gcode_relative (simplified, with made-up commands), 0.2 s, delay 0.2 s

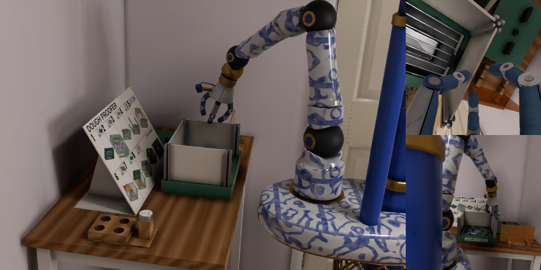R 397 -295 180, 31 -21 -93, -13 -98 18, 41, tips 0 -14 147, 31 18 146, -31 18 147. Base. Camera 317 1367 767, 6 -93 -36, -100 -8 4

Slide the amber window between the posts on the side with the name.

G91 G1 X-5.9 Y-13.3 Z4.2 A0.3 B1.8 C7.6 S40.8
